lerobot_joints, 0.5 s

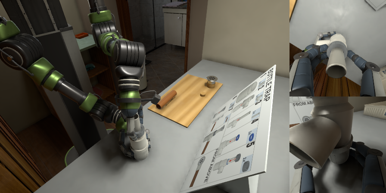R joints -51 17 28 -153 -35 -97, 526 107 25, 95 -9 -30, -10 -99 -1, 49, tips 0 -33 145, 12 33 146, -12 33 146. L joints -10 3 97 20 -66 148, 532 105 139, 0 1 -100, 77 -64 -1, 47, tips 0 32 146, 12 -32 147, -12 -32 147. Torso joints 768. Base. Camera 890 -50 544, -70 40 -59, 55 83 -10
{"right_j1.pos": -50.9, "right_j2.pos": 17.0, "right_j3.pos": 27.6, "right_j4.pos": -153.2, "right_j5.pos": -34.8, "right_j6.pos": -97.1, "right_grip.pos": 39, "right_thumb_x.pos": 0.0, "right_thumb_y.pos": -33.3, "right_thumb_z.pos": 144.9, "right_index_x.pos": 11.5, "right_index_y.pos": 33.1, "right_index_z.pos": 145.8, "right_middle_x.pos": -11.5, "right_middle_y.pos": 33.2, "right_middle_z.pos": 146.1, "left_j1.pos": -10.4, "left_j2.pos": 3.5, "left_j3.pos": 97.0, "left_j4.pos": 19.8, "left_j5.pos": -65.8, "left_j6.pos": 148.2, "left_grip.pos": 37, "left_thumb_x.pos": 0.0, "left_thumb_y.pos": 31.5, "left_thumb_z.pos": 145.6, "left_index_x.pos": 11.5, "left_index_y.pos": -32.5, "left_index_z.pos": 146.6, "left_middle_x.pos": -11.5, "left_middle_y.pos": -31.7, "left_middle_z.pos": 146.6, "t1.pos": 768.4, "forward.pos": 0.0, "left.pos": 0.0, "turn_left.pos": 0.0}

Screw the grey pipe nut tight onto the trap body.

{"right_j1.pos": -51.0, "right_j2.pos": 17.0, "right_j3.pos": 27.6, "right_j4.pos": -153.1, "right_j5.pos": -34.8, "right_j6.pos": -97.3, "right_grip.pos": 28, "right_thumb_x.pos": 0.0, "right_thumb_y.pos": -1.0, "right_thumb_z.pos": 133.3, "right_index_x.pos": 11.5, "right_index_y.pos": 6.4, "right_index_z.pos": 137.8, "right_middle_x.pos": -11.5, "right_middle_y.pos": 6.5, "right_middle_z.pos": 138.7, "left_j1.pos": -6.0, "left_j2.pos": 14.5, "left_j3.pos": 82.9, "left_j4.pos": 40.0, "left_j5.pos": -103.5, "left_j6.pos": 85.1, "left_grip.pos": 23, "left_thumb_x.pos": 0.0, "left_thumb_y.pos": 13.8, "left_thumb_z.pos": 140.2, "left_index_x.pos": 11.5, "left_index_y.pos": -18.7, "left_index_z.pos": 143.5, "left_middle_x.pos": -11.5, "left_middle_y.pos": -18.4, "left_middle_z.pos": 143.6, "t1.pos": 768.4, "forward.pos": 0.2, "left.pos": 0.1, "turn_left.pos": 0.0}
